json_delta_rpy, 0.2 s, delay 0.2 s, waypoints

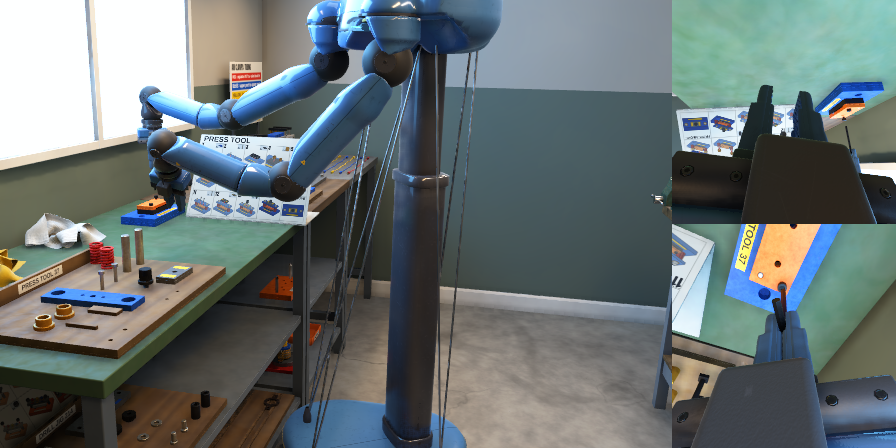R 558 -643 1024, 0 0 -100, 100 5 0, 5. L 526 -163 991, -15 -59 -79, 84 -50 21, 22. Base. Camera 655 1598 1376, -31 -92 -24, -95 31 2

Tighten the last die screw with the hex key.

{"right": {"position": {"x": -0.5, "y": -1.3, "z": -0.5}, "rotation": {"roll": 0.1, "pitch": 0.1, "yaw": 15.1}, "grip": 0.00}, "left": {"position": {"x": 0.0, "y": -0.3, "z": -0.1}}, "base": {"forward": 0.1, "left": 0.1, "turn_left": 0.0}}
